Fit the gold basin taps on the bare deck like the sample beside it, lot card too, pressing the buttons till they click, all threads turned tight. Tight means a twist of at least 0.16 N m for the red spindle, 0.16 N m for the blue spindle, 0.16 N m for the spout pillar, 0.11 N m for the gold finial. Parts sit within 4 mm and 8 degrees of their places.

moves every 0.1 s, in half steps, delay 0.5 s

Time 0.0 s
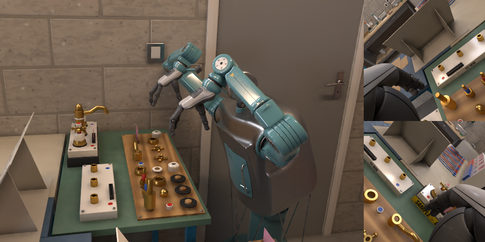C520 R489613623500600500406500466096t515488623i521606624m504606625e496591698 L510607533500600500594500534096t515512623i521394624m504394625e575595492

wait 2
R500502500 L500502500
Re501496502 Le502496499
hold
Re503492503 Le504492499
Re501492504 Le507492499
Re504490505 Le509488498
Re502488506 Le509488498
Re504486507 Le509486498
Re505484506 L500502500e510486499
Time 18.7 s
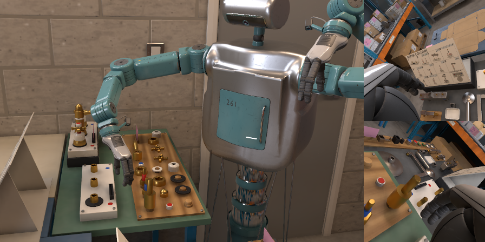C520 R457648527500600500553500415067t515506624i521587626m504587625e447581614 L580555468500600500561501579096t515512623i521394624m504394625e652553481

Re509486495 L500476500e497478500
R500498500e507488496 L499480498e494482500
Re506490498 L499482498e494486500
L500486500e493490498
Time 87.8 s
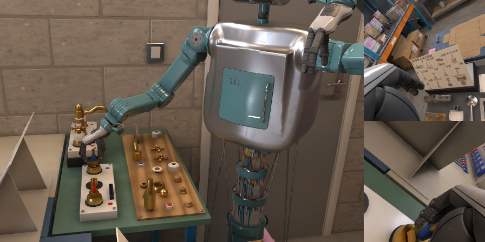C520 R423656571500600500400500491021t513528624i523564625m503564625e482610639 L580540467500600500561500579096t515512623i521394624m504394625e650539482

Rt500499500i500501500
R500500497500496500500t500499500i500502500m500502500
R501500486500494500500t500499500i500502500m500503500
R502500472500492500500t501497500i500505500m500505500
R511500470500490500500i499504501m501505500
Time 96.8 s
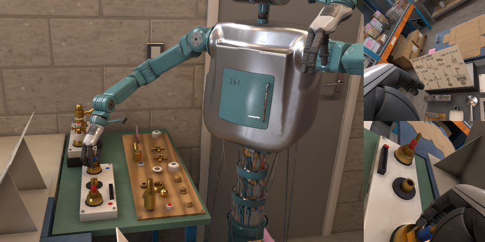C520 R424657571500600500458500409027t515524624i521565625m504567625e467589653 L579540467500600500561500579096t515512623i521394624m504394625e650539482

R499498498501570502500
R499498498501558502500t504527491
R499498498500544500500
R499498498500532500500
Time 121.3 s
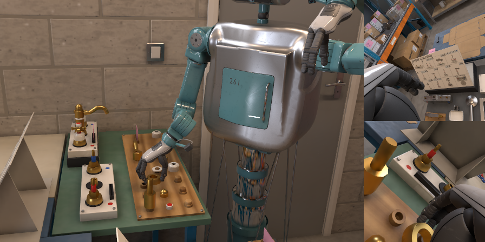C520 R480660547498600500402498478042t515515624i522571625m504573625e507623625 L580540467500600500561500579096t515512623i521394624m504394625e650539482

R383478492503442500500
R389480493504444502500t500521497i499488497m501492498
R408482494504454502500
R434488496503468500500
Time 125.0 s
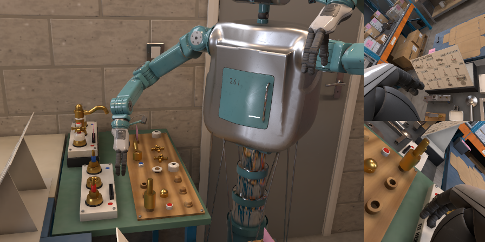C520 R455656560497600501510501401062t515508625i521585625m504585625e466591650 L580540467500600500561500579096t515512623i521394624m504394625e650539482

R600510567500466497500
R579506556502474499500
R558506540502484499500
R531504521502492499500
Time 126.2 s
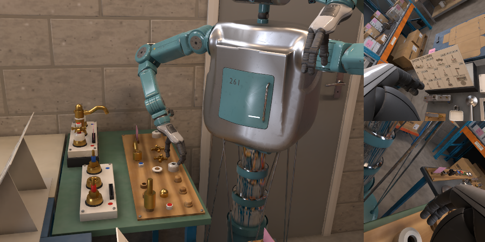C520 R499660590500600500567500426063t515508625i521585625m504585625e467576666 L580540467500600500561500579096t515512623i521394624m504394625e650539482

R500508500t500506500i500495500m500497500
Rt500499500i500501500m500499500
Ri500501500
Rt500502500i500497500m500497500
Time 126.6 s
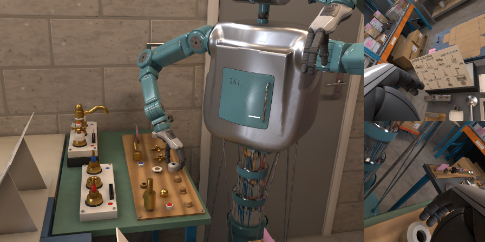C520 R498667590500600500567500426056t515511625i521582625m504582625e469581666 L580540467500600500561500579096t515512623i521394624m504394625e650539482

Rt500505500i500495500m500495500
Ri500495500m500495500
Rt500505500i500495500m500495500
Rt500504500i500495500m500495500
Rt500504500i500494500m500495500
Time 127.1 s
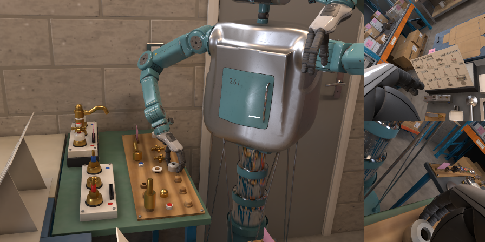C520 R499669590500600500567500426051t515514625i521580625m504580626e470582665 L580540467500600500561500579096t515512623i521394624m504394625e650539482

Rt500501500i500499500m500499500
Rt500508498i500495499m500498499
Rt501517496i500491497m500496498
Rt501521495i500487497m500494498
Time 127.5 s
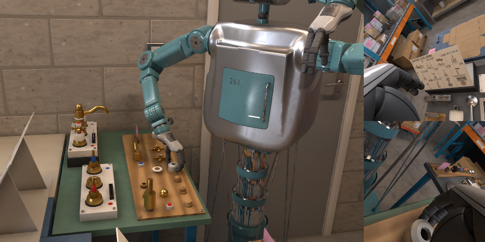C520 R499668590500600500567500426041t516519625i521575626m504575626e470582665 L580540467500600500561500579096t515512623i521394624m504394625e650539482

hold
Rt501520495i499487497m500492498
hold
hold
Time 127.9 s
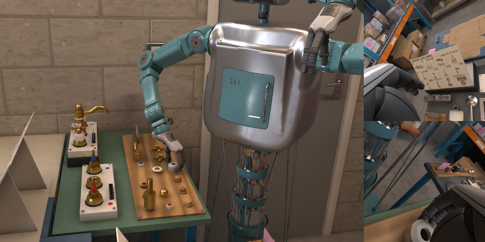C520 R499668590500600500567500426038t515520625i521572626m504573626e470582665 L580540467500600500561500579096t515512623i521394624m504394625e650539482

R493476492500504500500
R482456479500508500500
R457456453500518500500
R436464428502528499500
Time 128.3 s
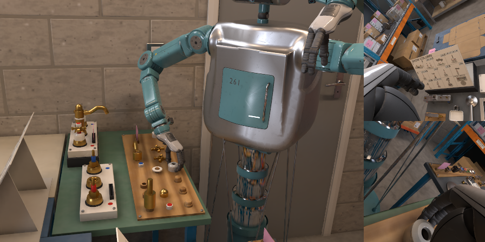C520 R499668590500600500567500426036t515521624i521572625m504572625e470582665 L580540467500600500561500579096t515512623i521394624m504394625e650539482

R424468415500534500500
R423468410500534500500
R423468410500530500500
R423466410498528501500
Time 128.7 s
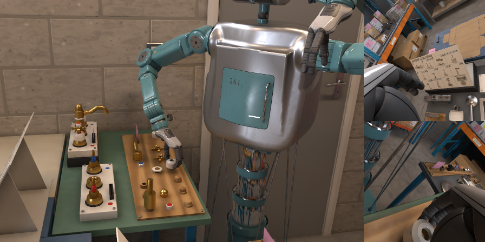C520 R496663587500600500564500423036t515521624i521572625m504572625e469580665 L580540467500600500561500579096t515512623i521394624m504394625e650539482

R425468412498528501500
R423468413498526501500
R423468413500524500500
R423468413500522500500
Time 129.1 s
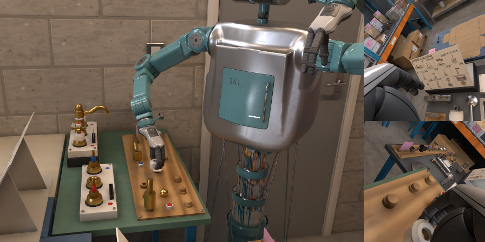C520 R480656569500600501544500410036t515521624i521572625m504572625e467586659 L580540467500600500561500579096t515512623i521394624m504394625e650539482

R425468412498520501500
R425468412500518503500
R426468413500516503500
R428468419498514501500
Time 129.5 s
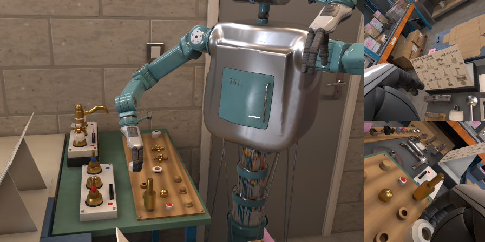C520 R463649550500600500525500403036t515521624i521572625m504572625e466593645 L580540467500600500561500579096t515512623i521394624m504394625e650539482

R441476434498510501500
R457484453498508501500
R478492474
hold
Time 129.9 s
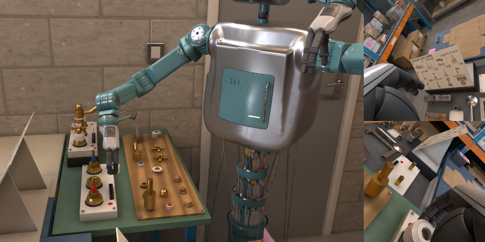C520 R447642531501600500511500401036t515521624i521572625m504572625e463595625 L580540467500600500561500579096t515512623i521394624m504394625e650539482

hold
hold
hold
hold
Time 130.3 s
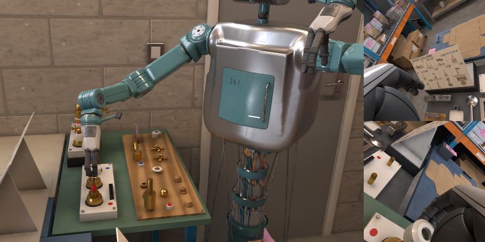C520 R436637518501600500504500400036t515521624i521572625m504572625e463590607 L580540467500600500561500579096t515512623i521394624m504394625e650539482

R500518500501500502500
R501536502
R501548502
R500552500
R500546500
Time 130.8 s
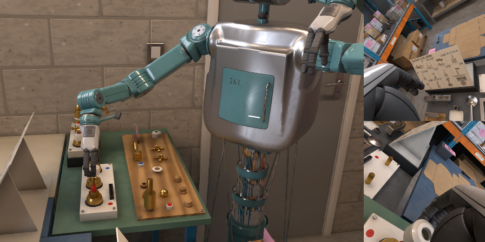C520 R436637518500600500504500400036t515521624i521572625m504572625e463590606 L580540467500600500561500579096t515512623i521394624m504394625e650539482

R500536500
R500528500
R500524500t502519496
R500526500
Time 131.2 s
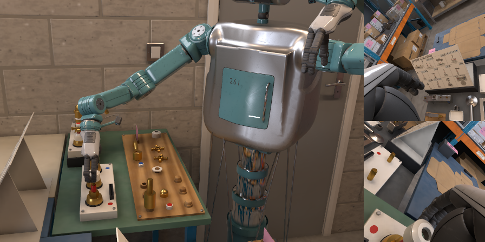C520 R436644518500600500504500400036t515521624i521572625m504572625e464592605 L580540467500600500561500579096t515512623i521394624m504394625e650539482

R500526500
R500516500
R500506500
hold
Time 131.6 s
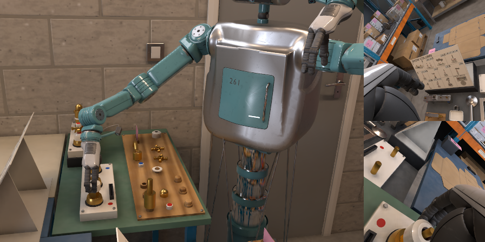C520 R436652518500600500504500400036t515521624i521572625m504572625e467594603 L580540467500600500561500579096t515512623i521394624m504394625e650539482

hold
R500500500500502500500t501510498i500493499m500496499
Rt500501500i500499500m500499500
R500500500500504500500t500499500i500501500m500501500
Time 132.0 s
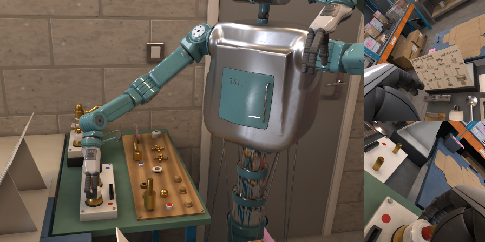C520 R436657518500600500504500400036t516521624i521571625m504572625e468595602 L580540467500600500561500579096t515512623i521394624m504394625e650539482

R500496500t500499500i500502500m500502500
R501480502500500500500t500499500i500502500m500503500
R500462500500496500500t500498500i500503500m500503500
R498452501500496500500t500493500i500507500m500507500
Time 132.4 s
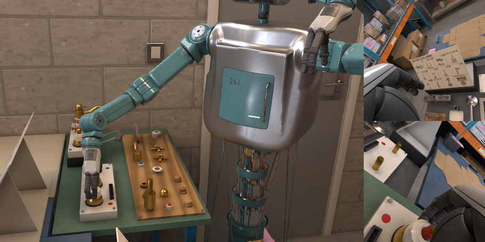C520 R436657518500600500503500400037t516520624i521572625m504572625e468595602 L580540467500600500561500579096t515512623i521394624m504394625e650539482

R500448500t500494500
R500452500t500496500
R500458500
R500474500m501500500
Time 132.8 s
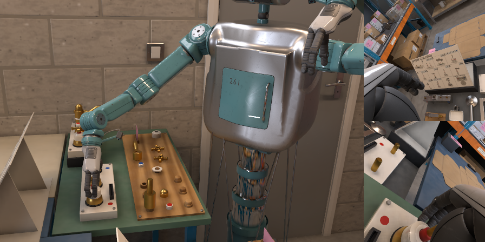C520 R436654518500600500502500400041t516518624i521574625m504575625e468595603 L580540467500600500561500579096t515512623i521394624m504394625e650539482

hold
hold
hold
hold
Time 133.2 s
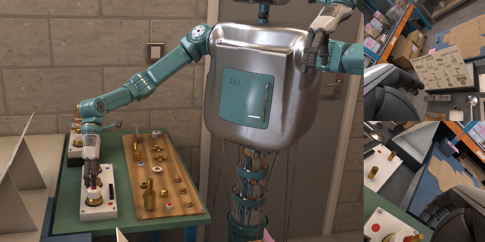C520 R436644518500600500504500400053t515513625i521580625m503581625e465592605 L580540467500600500561500579096t515512623i521394624m504394625e650539482

Re515516490
Re528530481
R500502500e533532477
Re532526476
Re533524474
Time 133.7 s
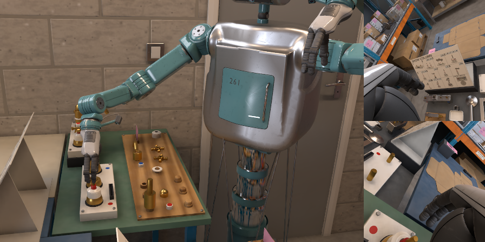C520 R436641518500600500504500400053t515512624i521581625m504581625e464592606 L580540467500600500561500579096t515512623i521394624m504394625e650539482

Re533522471
Re535518470
Re535514467
Re534510466
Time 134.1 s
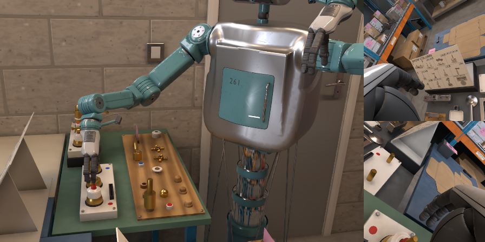C520 R436641518500600500504500400053t515512624i521581625m504581625e469596603 L580540467500600500561500579096t515512623i521394624m504394625e650539482

hold
hold
hold
R500496503
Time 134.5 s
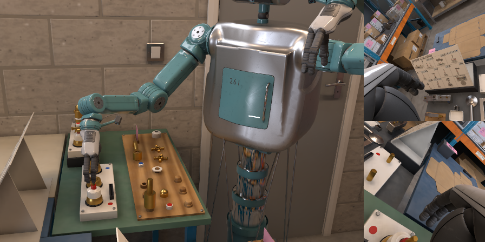C520 R436641518500600500504500400053t515512624i521581625m504581625e476601597 L580540467500600500561500579096t515512623i521394624m504394625e650539482

R504482517500502500500e497510521
R511472541500504500500e498522544
R521486577500508500500
R529508607500510500500
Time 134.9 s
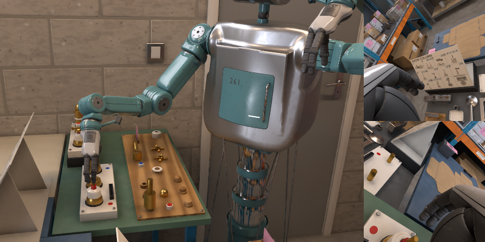C520 R436642518500600500504500400053t515512624i521581625m504581625e480602593 L580540467500600500561500579096t515512623i521394624m504394625e650539482

R532518623502510499500
R533518625500512497500
R533520625500512497500e554536604
R533520625502512499500e562526600
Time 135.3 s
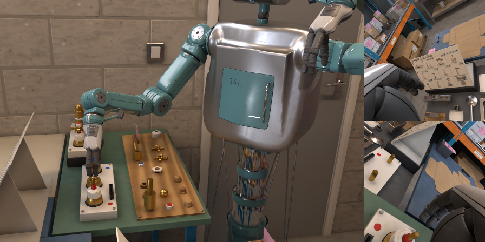C520 R437638524499600500501500400053t515512624i521581625m504581625e480605597 L580540467500600500561500579096t515512623i521394624m504394625e650539482

R533520627502512499500e565516600
R531520626502512499500e569508599
R531520626502512499500e574500592
R533520625500512500500e578492586
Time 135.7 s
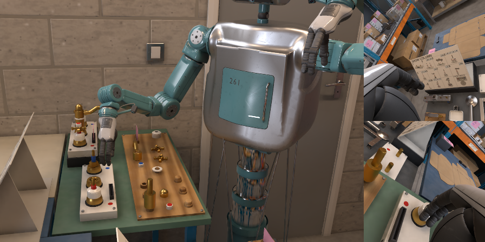C520 R444641549500600500493500400053t515512624i521581625m504581625e488615619 L580540467500600500561500579096t515512623i521394624m504394625e650539482

R533520625500512500500e583484579
R533520625502512499500e584478570
R532518623502512499500e582472562
R532518623502510499500e575458570
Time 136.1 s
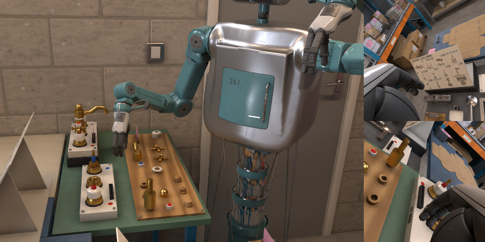C520 R451645576500600500484500401053t515512624i521581625m504581625e502619640 L580540467500600500561500579096t515512623i521394624m504394625e650539482

R532520623502510499500e567440582
R532520623501512502500e563430580
R532518623500512500500
R532518623502512499500
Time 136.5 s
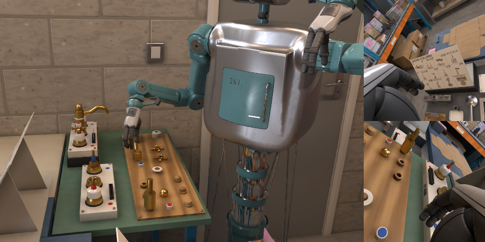C520 R458649603500600500475500403053t515512624i521581625m504581625e520616657 L580540467500600500561500579096t515512623i521394624m504394625e650539482

R532518623502512499500
R532520623500512500500e546474505
R532520623500512500500e537484497
R532518617502512499500e524486500
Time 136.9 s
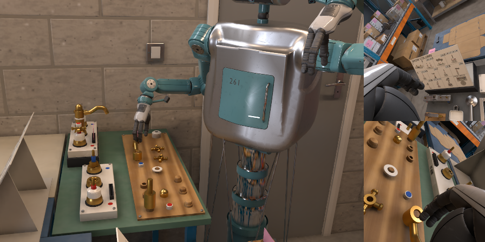C520 R465653629500600500467500405053t515512624i521581625m504581625e535605673 L580540468500600500561500579096t515512623i521394624m504394625e650539482

R527514596503510500500
R519510568
R510506536500502500500
hold
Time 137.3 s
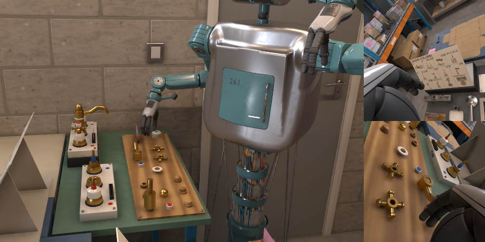C520 R472657656500600499459499409053t515512624i521581625m504581625e547596678 L580540467500600500561500579096t515512623i521394624m504394625e650539482

hold
R499500498
R500504500
R499520498502500499500
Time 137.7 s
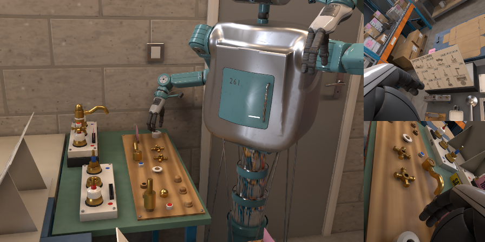C520 R477659674500600500454500411053t515512624i521581625m504581625e550594679 L580540467500600500561500579096t515512623i521394624m504394625e650539482

R499538498
R497542500
R500534500
R500518500
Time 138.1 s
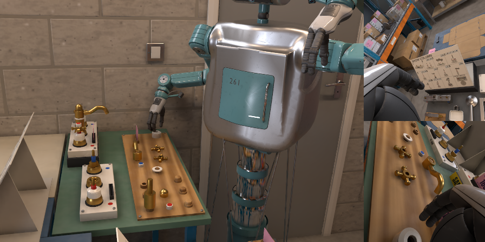C520 R477660675500600500454500411053t515512624i521581625m504581625e550594679 L580540467500600500561500579096t515512623i521394624m504394625e650539482

hold
hold
Rt500503500i500497500m500497500
Rt500505500i500495500m500495500
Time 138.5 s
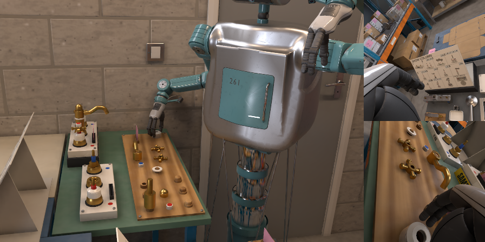C520 R476667675500600500454500411053t515512624i521581625m504581625e548596678 L579540467500600500561500579096t515512623i521394624m504394625e650539482

Ri500495500m500495500
Rt500505500i500495500m500495500
Rt500504500i500495500m500495500
Rt500504500i500495500m500495500
Rt499500500i500499500m500495500
Rt500503499i500498499m500499499
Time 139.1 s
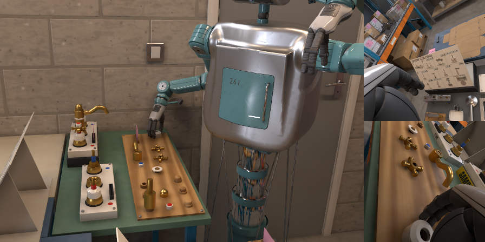C520 R476668675500600500454500411049t516514625i521578625m504578625e547597677 L580540467500600500561500579096t515512623i521394624m504394625e650539482

Rt500512498i500493499m500498499
Rt501520496i500489498m500496498
Rt501521495i500488497m500494498
Ri499486497m500492498
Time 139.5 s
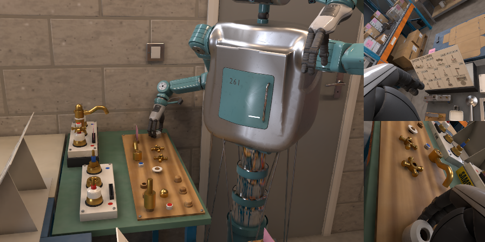C520 R477668675500600500454500411040t516518625i521573626m504572626e547597677 L580540467500600500561500579096t515512623i521394624m504394625e650539482

hold
Rt502519496
hold
R500496500
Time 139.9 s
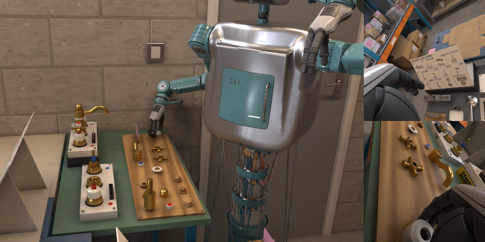C520 R477668675500600500454500411037t515520624i521572625m504572625e547597677 L580540467500600500561500579096t515512623i521394624m504394625e650539482

R498472494
R493446485
R477440451
R458450417
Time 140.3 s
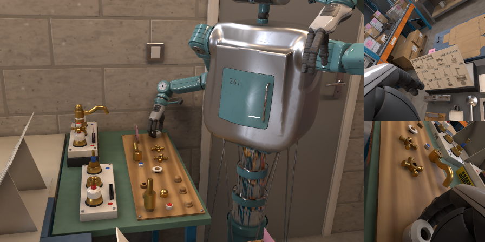C520 R477668675500600500454500411037t515520624i521572625m504571625e547597677 L580540467500600500561500579096t515512623i521394624m504394625e650539482

R446462394
R442472386
R442476386e449536486
R442476386
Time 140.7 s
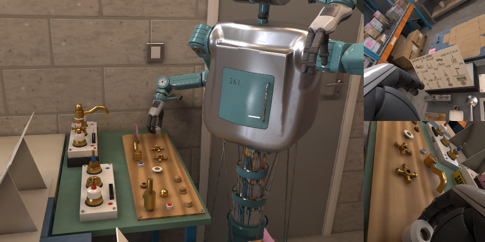C520 R475661672500600501453501411037t515520624i521571625m504571625e549595678 L580540467500600500561500579096t515512623i521394624m504394625e650539482

R441476385
R441476385
R442476386
R442476386e411534455
